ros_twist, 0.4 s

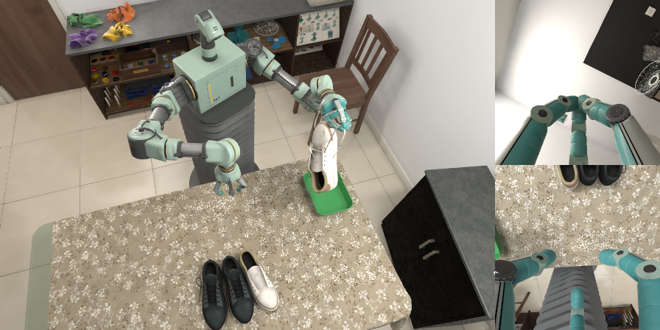R 500 -274 478, -1 -1 -100, -85 -53 1, 60, tips 0 -38 147, 33 19 147, -33 19 147. L 683 85 734, 84 -50 21, -31 -76 -57, 0, tips 0 7 149, 4 -2 147, -6 -1 148. Base. Camera 994 -568 1564, -41 32 -85, 64 77 -1

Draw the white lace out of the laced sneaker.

right_twist: {linear: {x: 0.000, y: 0.000, z: 0.000}, angular: {x: 0.00, y: 0.00, z: 0.00}}
right_gripper: {position: 0.060}
right_thumb: {thumb_x: 0.000, thumb_y: 0.000, thumb_z: 0.000}
right_index: {index_x: 0.000, index_y: 0.000, index_z: 0.000}
right_middle: {middle_x: 0.000, middle_y: 0.000, middle_z: 0.000}
left_twist: {linear: {x: 0.000, y: 0.000, z: 0.000}, angular: {x: 0.00, y: 0.00, z: 0.00}}
left_gripper: {position: 0.041}
left_thumb: {thumb_x: 0.000, thumb_y: 0.000, thumb_z: 0.000}
left_index: {index_x: 0.000, index_y: 0.000, index_z: 0.000}
left_middle: {middle_x: 0.000, middle_y: 0.000, middle_z: 0.000}
cmd_vel: {linear: {x: 0.000, y: 0.000}, angular: {z: 0.000}}
